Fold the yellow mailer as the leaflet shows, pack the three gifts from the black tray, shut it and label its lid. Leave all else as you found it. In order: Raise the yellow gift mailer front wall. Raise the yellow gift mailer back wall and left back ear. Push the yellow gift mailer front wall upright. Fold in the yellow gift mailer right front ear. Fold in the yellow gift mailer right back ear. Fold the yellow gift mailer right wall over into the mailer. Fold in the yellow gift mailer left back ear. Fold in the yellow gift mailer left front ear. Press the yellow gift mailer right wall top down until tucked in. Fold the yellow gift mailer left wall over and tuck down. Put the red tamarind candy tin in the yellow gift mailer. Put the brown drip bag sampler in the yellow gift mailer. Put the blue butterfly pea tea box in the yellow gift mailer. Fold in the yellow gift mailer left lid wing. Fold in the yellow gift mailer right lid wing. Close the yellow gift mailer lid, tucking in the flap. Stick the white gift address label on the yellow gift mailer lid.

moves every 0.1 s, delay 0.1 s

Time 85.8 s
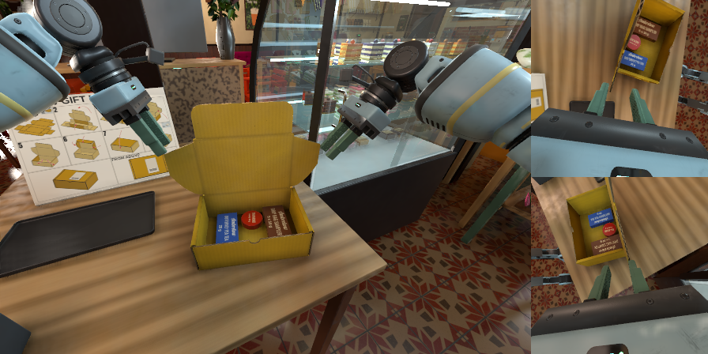C534 R533555358440580495492500600032e594532292 L446547348537593506520498402038e400530279

L499499503501504500500
hold
hold
R500502511500496500500 L501502502
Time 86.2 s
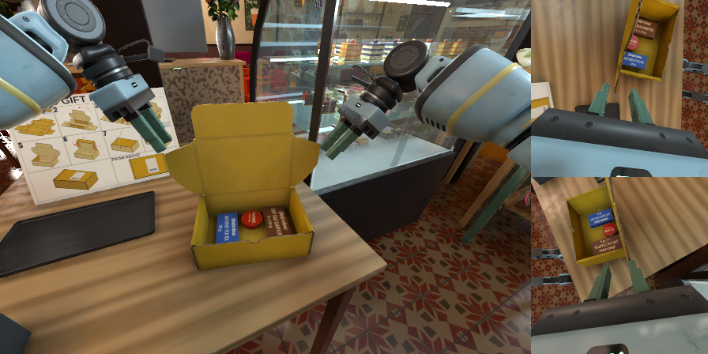C534 R533555358440580495492500600032e594532292 L446547349537593505514499401035e403529281

R498506518500494501497 L501504503501499500494
R490514512500495500500 L504512503e497503501
R486520503500498500494 L506518502500500500494
R486520498 L508520501
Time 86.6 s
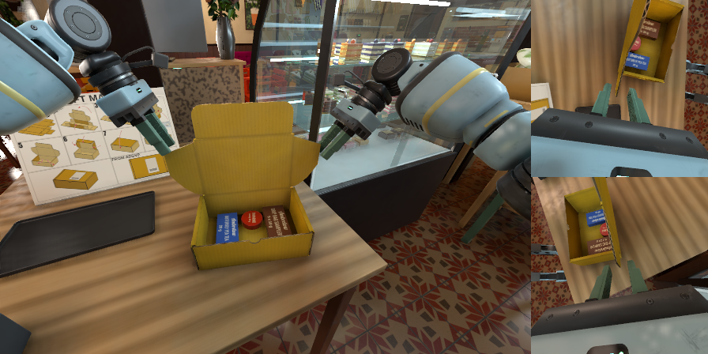C534 R531559363441580491485500599024e585533296 L447550350537593506515500401024e403530281

R488518498500501500494 L508519501500500500494
R492510499 L505511501
R498503498501502500494 L501503499500498500494
R501499495501510500500 L501500495500490500500
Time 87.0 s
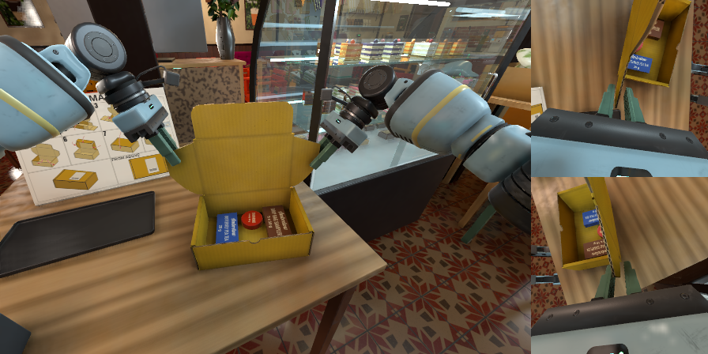C534 R526565362441580491486500599012e585537296 L450556350537593506515500401012e402534281

R501500491500519500497e537499487 L502500491500481500497
R500500488500523500500 L503500489500476500500e479502489
R499500485500528500497 L505499488500471500497
R497499484500533500500 L507499488500467500500
